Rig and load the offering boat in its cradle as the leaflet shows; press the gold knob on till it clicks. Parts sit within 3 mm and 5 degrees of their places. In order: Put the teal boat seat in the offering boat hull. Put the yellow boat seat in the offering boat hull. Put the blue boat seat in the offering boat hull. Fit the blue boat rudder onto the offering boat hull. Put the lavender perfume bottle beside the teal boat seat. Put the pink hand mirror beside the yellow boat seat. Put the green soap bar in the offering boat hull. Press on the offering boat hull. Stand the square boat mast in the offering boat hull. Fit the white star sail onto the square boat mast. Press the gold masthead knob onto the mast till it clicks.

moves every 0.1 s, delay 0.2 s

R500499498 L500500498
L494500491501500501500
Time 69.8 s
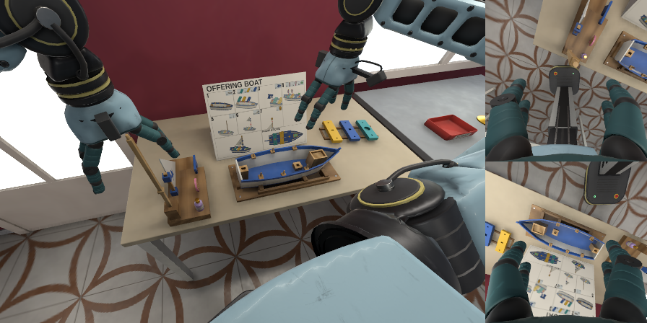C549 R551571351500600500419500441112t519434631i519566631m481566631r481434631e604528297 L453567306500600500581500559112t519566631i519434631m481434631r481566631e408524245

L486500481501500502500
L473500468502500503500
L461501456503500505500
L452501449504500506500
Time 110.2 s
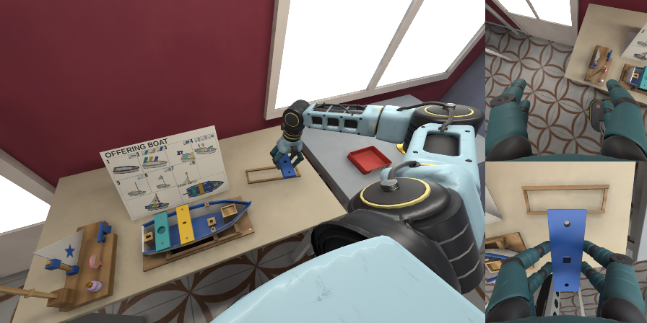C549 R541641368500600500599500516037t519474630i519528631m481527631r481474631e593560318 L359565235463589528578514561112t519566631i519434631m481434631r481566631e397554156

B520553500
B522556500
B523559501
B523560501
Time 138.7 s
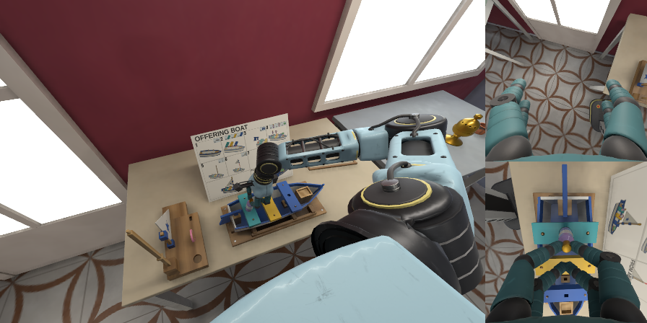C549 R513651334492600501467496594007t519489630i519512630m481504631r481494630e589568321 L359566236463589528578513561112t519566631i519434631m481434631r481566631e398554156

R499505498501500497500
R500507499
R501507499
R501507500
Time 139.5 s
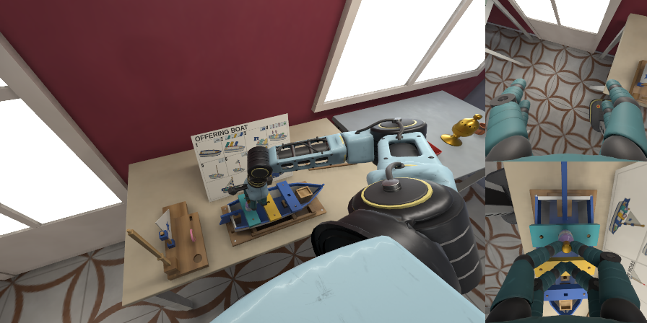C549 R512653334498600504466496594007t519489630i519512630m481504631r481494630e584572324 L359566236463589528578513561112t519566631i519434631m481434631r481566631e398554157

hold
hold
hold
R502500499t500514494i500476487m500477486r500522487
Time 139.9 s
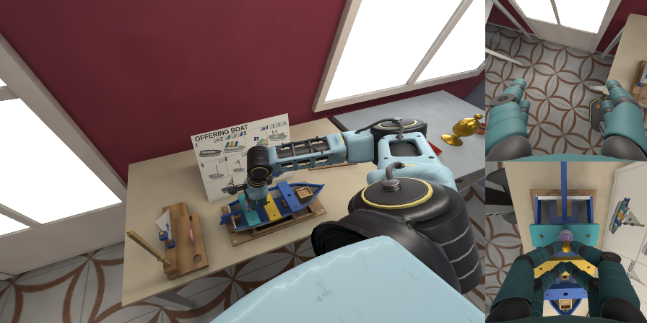C549 R512653334499600504466496594007t519489630i519512630m481504631r481494630e584572323 L359566236463589528578513561112t519566631i519434631m481434631r481566631e398554156

Rt500502499i500496498m500496498r500504498
Rt500498500i500502500m500502500r500498500
R501501499t500496500i500504500m500504500r500497500
Rt500493500i500506500m500510500r500490500
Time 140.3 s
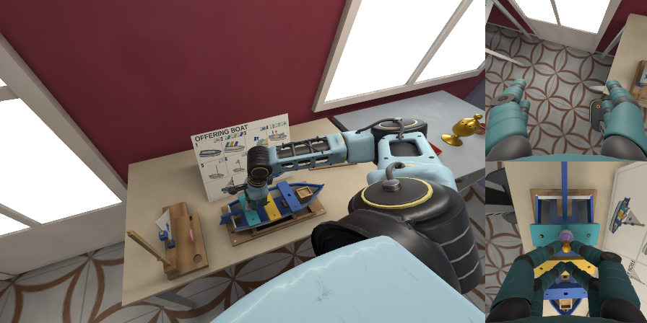C549 R512653334499600504466496594009t519488630i519513630m481505631r481493631e584572323 L359566236463589528578513561112t519566631i519434631m481434631r481566631e398554156

Rt500492501i500508501m500512500r500490500
Rt500496501i500506501
Ri500500501r500495500
R501494499t500501500m500503500
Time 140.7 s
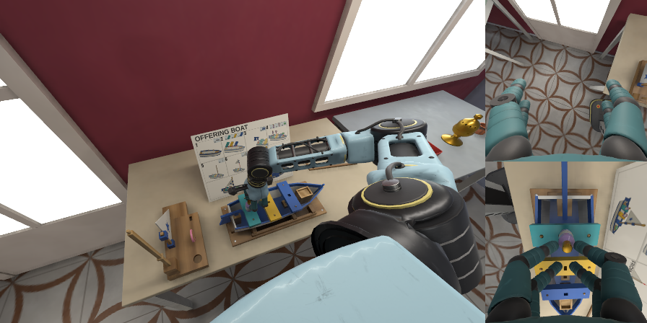C549 R512653334499600504466496594023t519481631i519520631m481514631r481485631e584572323 L359566236463589528578513561112t519566631i519434631m481434631r481566631e398554156

R501481499
R497466499501497500500i500499500
R489453497502487499500
R476449492503476498500
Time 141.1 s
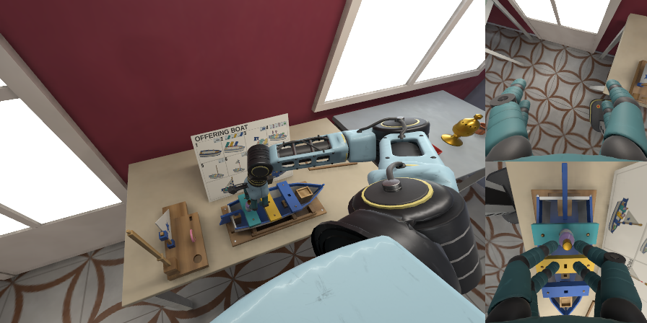C549 R512650334499600504466496594022t519481631i519519631m481519631r481481631e585571323 L359566236463589528578513561112t519566631i519434631m481434631r481566631e398554156

R460455484504466496500
R447467477504460496500
R437481472504456495500e434520523
R433493469504455496500
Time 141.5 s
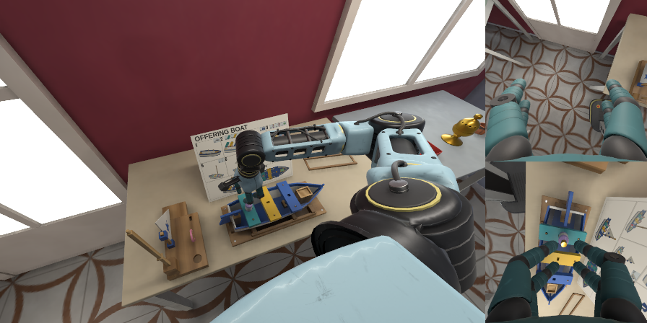C549 R503635331500600507443494582022t519481631i519519631m481519631r481481631e581570326 L359566236463589528578513561112t519566631i519434631m481434631r481566631e398554156

R432505467504454496500
R433515466503454497500
R436526467502454497500
R441536469502455497500
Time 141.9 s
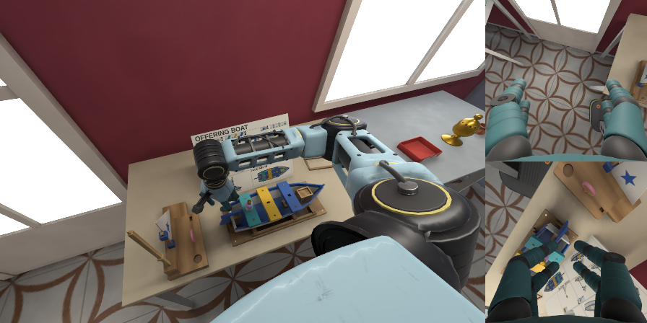C549 R482633321500599511410495543022t519481631i519519631m481519631r481481631e560577332 L359566236463589528578513561112t519566631i519434631m481434631r481566631e398554156

R449546474501456498500
R460550480501459499500
R474549487500467500500
R486543493500476501500
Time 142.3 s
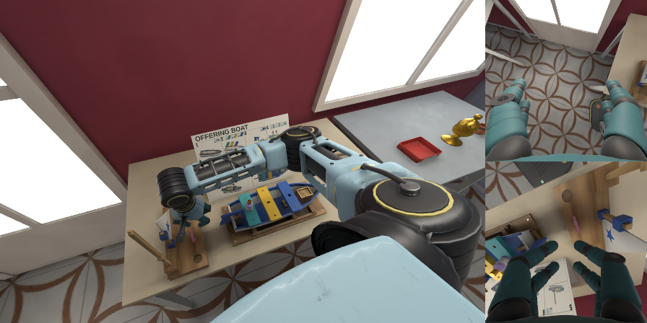C549 R463645312499599512400499495022t519481631i519519631m481519631r481481631e538583330 L360566235463589528578513561112t519566631i519434631m481434631r481566631e399554156

R495534496e492508493
R499524499500494501500
hold
R501506500
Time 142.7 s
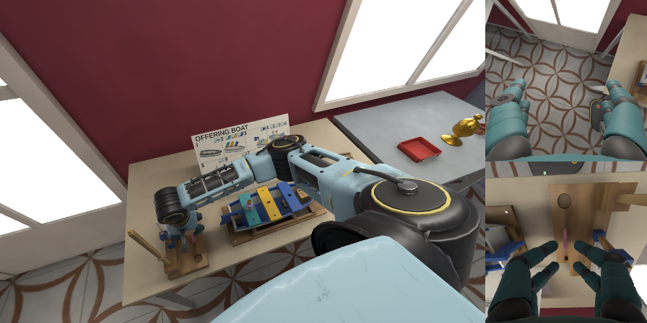C549 R457658309496599512405500469022t519481631i519519631m481519631r481481631e531587327 L360566236463589528578513561112t519566631i519434631m481434631r481566631e399554156

hold
R502501500
hold
hold
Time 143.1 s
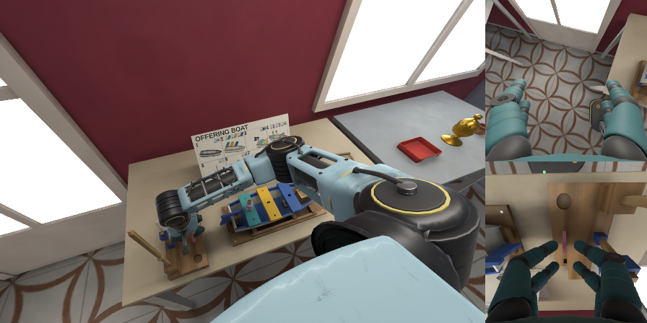C549 R457661309496599512405500468022t519481631i519519631m481519631r481481631e530588326 L360566236463589528578513561112t519566631i519434631m481434631r481566631e399554156

hold
hold
R502508499
R503517499499501499500
R503525499
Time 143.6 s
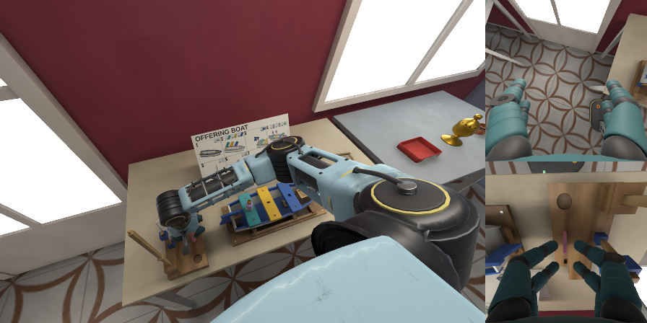C549 R457661310495599512405499468022t519481631i519519631m481519631r481481631e530588326 L360566236463589528578513561112t519566631i519434631m481434631r481566631e399554156

R503527500
R502523500500500500500
R502517499t500505500i500494500m500495500r500505500
R502510500
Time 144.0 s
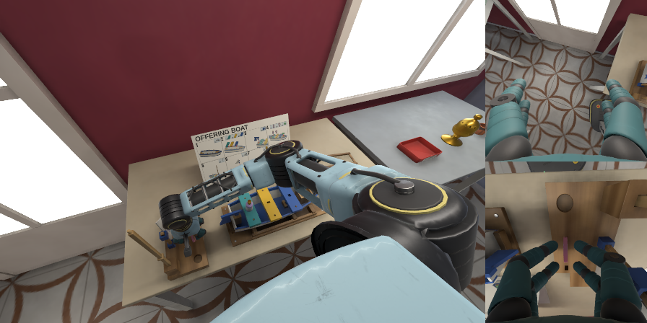C549 R457668309497599511405500469022t519481631i519519631m481519631r481481631e530590324 L360566236463589528578513561112t519566631i519434631m481434631r481566631e399554156

Rm500495500
Rt500505500i500494500m500495500r500505500
R501500499t500505500i500494500m500495500r500505500
Ri500494500m500495500r500505500
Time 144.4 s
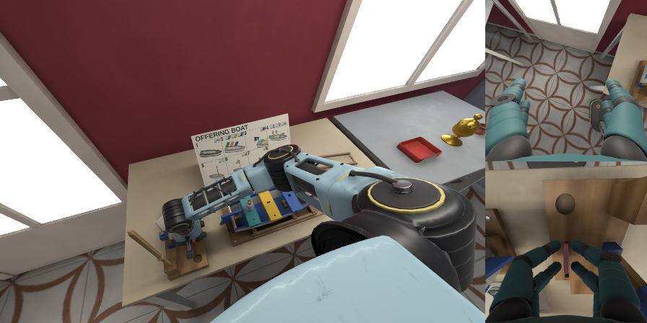C549 R457672309497599511405500469013t519485631i519514631m481515631r481485631e529592323 L360566236463589528578513561112t519566631i519434631m481434631r481566631e399554156

Rt500505500i500494500m500495500r500505500
Rt499500500i500499500m500495500r500505500
Rt500504498i500493496m500494497r500506497
Rt500511494i500481490m500483491r500517491
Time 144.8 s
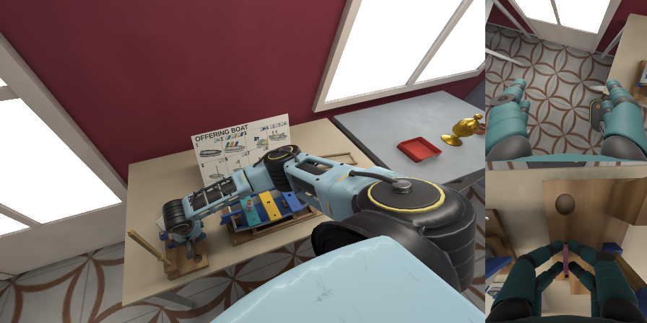C549 R457672309497599511405500469003t519490631i519509632m481510631r481490631e529592323 L360566236463589528578513561112t519566631i519434631m481434631r481566631e399554156

Rt500519490i500471482m500473483r500527483
Rt500520489i500470480m500471481r500529481
R501497500r500528482
R501485500i500471481
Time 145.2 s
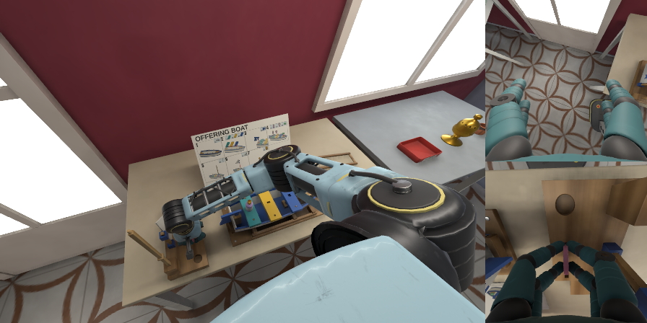C549 R457672309497599511405500469000t519491630i519508631m481508631r481492631e529592323 L360566236463589528578513561112t519566631i519434631m481434631r481566631e399554156

R503470501500502500500
R512455506500510501500
R523445511499520502500e527480519
R537443517499529503500
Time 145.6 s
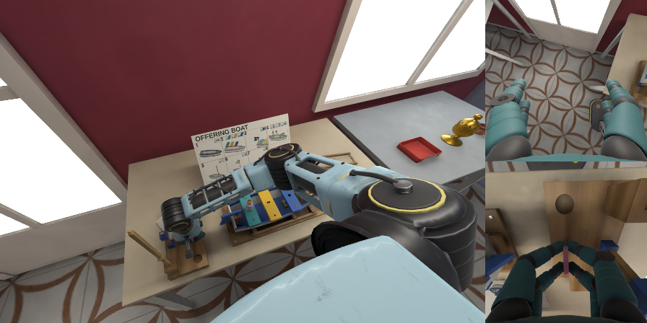C549 R457669309497599511405500469000t518491630i519507631m481508630r481492630e530591324 L360566236463589528578513561112t519566631i519434631m481434631r481566631e399554156

R548444521498535503500
R557450523498539502500
R562455524498540502500
R566462525498540501500
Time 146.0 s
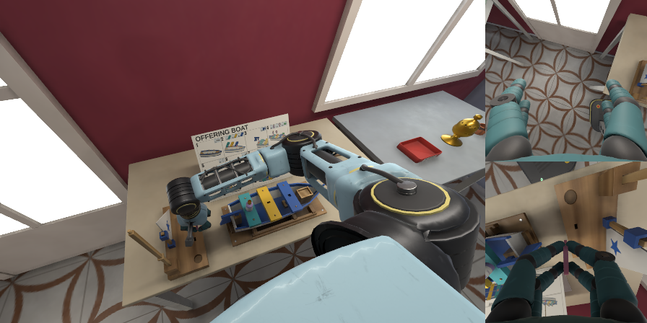C549 R467651314496599511400497495000t519491630i519507631m481508630r481492630e542585330 L360566236463589528578513561112t519566631i519434631m481434631r481566631e399554156

R570468526498539500500
R572476527498539499500
R574483528498539498500
R574493529499540497500
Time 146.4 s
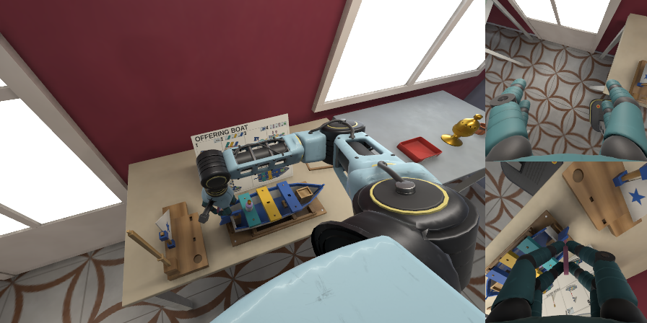C549 R487638322498600509408495539000t519491630i519507631m481508630r481492630e563578331 L359566235463589528578513561112t519566631i519434631m481434631r481566631e398554156

R573503530499539496500
R567518529500538495500
R558530525500536495500
R542536519500529496500
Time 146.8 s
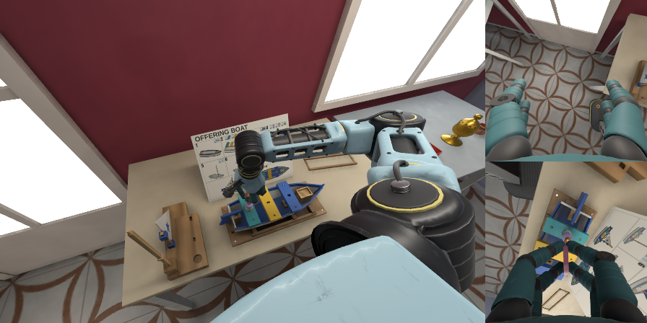C549 R510635331504600507433497574000t519492630i519507631m481508630r481492630e583568325 L359566236463589528578513561112t519566631i519434631m481434631r481566631e398554156

R527536512501521497500
R514531506501512498500
R506524501
R503515499
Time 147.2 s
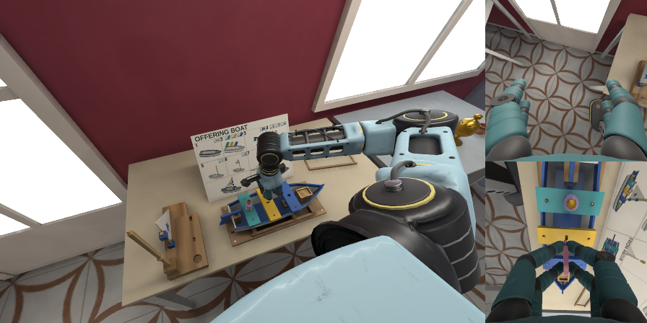C549 R525645338510599504462500593000t519492630i519507631m481508630r481492630e590565321 L359566236463589528578513561112t519566631i519434631m481434631r481566631e398554156

hold
hold
R500501499
hold
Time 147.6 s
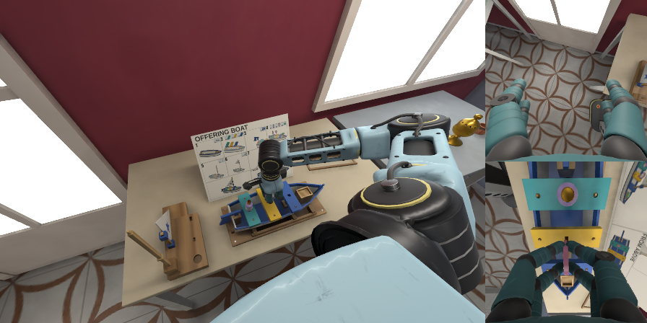C549 R527651339512599504467500594000t519492630i519507631m481508630r481492630e589567321 L359566236463589528578513561112t519566631i519434631m481434631r481566631e398554156

hold
hold
hold
hold
Rt500518490
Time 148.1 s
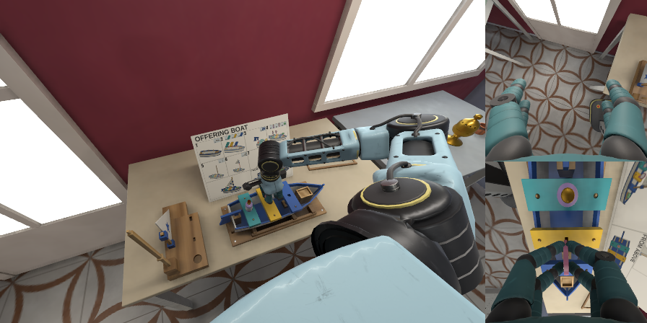C549 R526652339511599504467500594000t518491630i519507631m481508630r481492630e589568321 L359566236463589528578513561112t519566631i519434631m481434631r481566631e398554156

R500499499
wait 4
R502500500499500503500
R503501500498500509500
R505501501497500513500
R505500502497500514500
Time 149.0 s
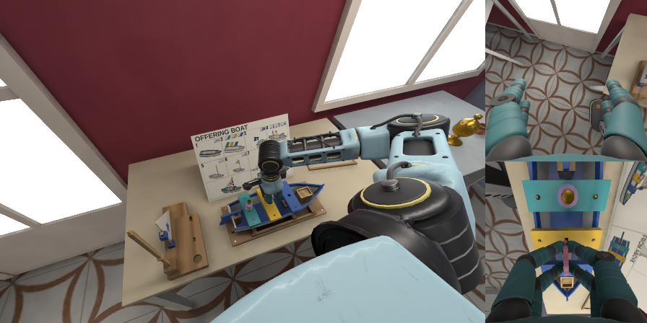C549 R526652339510599504467500594000t518492630i519507631m481508630r481492630e589567321 L359566236463589528578513561112t519566631i519434631m481434631r481566631e398554156

R504501502498500512500
R503503501
R502504500
R502503500
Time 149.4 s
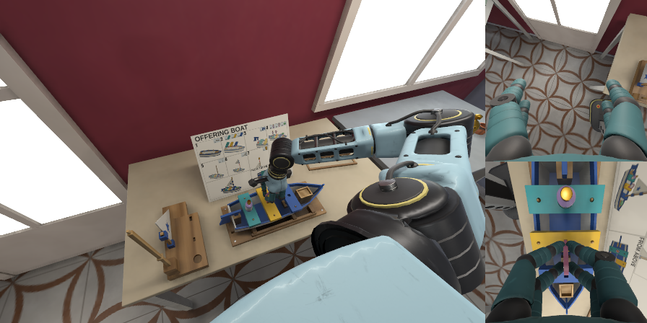C549 R527652339496600501467498594000t518492630i519507631m481508630r481492630e594563318 L359566236463589528578513561112t519566631i519434631m481434631r481566631e398554156

R503502500
R504501500
R503501500501500498500
R499502498502500493500
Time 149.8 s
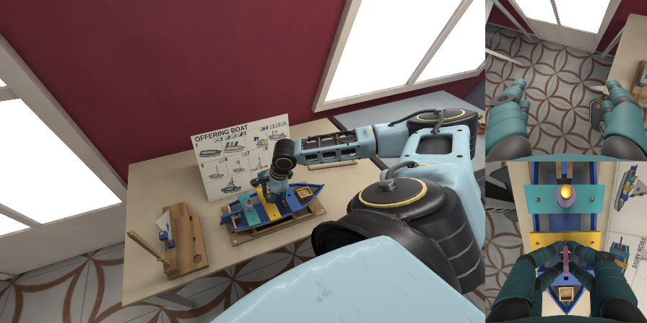C549 R528653339494600500467498594000t518492630i519507631m481508630r481492630e595562317 L359566236463589528578513561112t519566631i519434631m481434631r481566631e398554156

R496502497503500490500
R493502497504500488500
R493503497504501489500e482515512
R495504498503500492500
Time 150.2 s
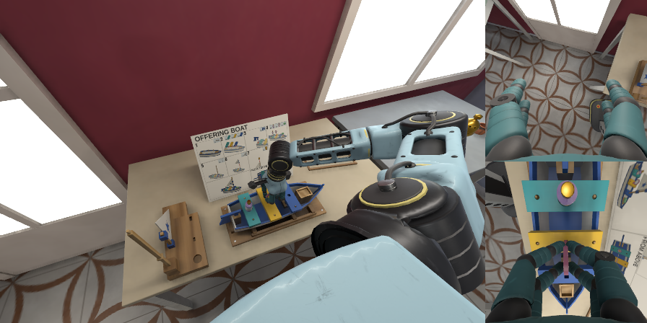C549 R527654339501600503467498594000t518492630i519507631m481508630r481492630e593564318 L359566236463589528578513561112t519566631i519434631m481434631r481566631e398554156

R497505498502500495500
R499506498
R500507499
R500507499
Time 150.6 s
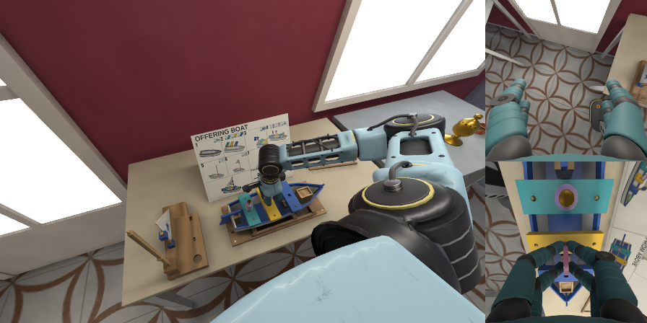C549 R526655339510599506467498594000t518492630i519507631m481508630r481492630e589568321 L359566236463589528578513561112t519566631i519434631m481434631r481566631e398554156

R500507499t501518491i499471481m499471481r499528481
hold
R501500500
hold
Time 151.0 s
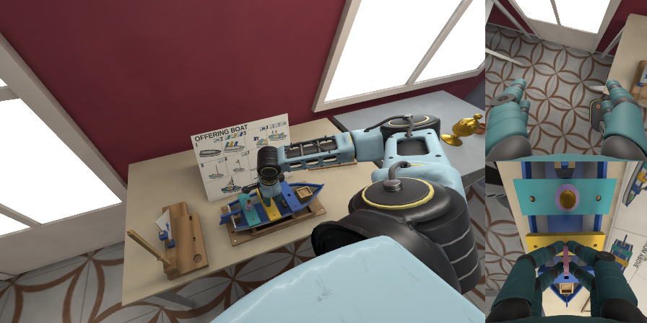C549 R525656339511599506467498594000t519492630i519507631m481508630r481492630e587569322 L359566236463589528578513561112t519566631i519434631m481434631r481566631e398554157

hold
hold
hold
hold
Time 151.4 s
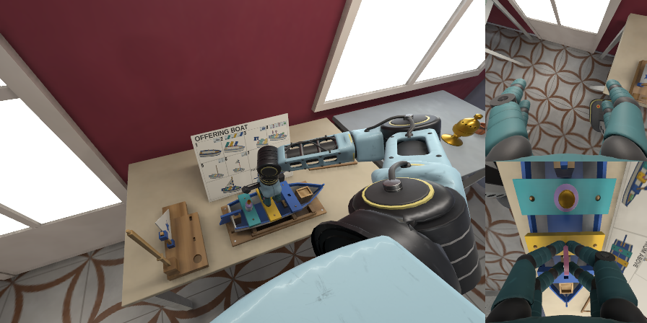C549 R526656339511599506467498594000t519492630i519507631m481508630r481492630e588569322 L359566236463589528578513561112t519566631i519434631m481434631r481566631e398554156

Rt500510495i500483491m500483491r500517491
Rt500501499i500498499m500498499r500502499
Rt500498500i500502500m500502500r500498500
Rt500496500i500504500m500504500r500496500
Rt500494500i500508500m500507500r500494500
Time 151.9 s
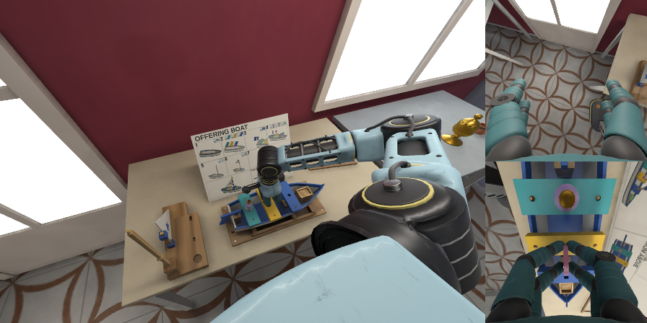C549 R526656339511599506467498594002t519490630i519508631m481509631r481491630e588569322 L359566236463589528578513561112t519566631i519434631m481434631r481566631e398554156

R501500499t500493501i500509500m500508500r500493500
Rt500496501i500506500m500505500r500495501
hold
R501493499
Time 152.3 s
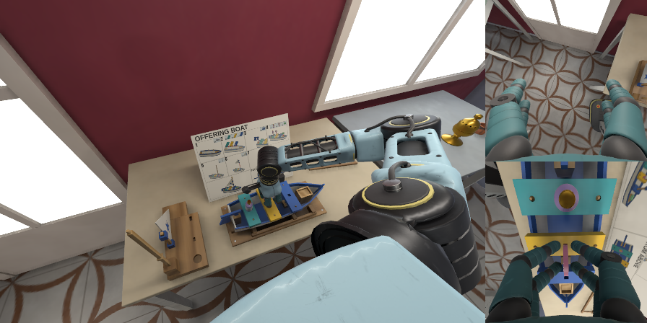C549 R526656339511599506467498594016t519484631i519516631m481516631r481485630e588569322 L359566236463589528578513561112t519566631i519434631m481434631r481566631e398554156

R500481499
R503465500t500489500i500511500m500511500r500489500
R508452500t500480500i500520500m500520500r500480500
R519444500499500499500i500518500
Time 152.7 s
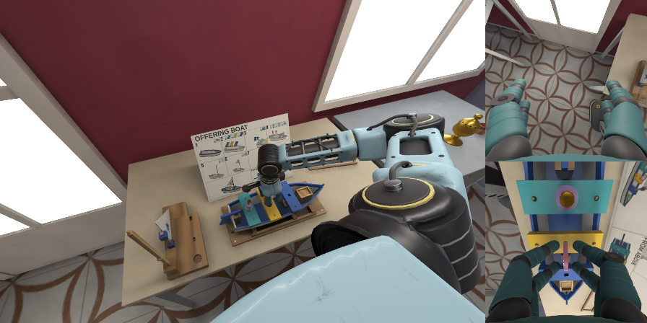C549 R526653339510599506467498594019t519483631i519518631m481517631r481483631e588568321 L359566236463589528578513561112t519566631i519434631m481434631r481566631e398554156

R531442500
R541445499m500506500
R545452498
R541463497500500500500
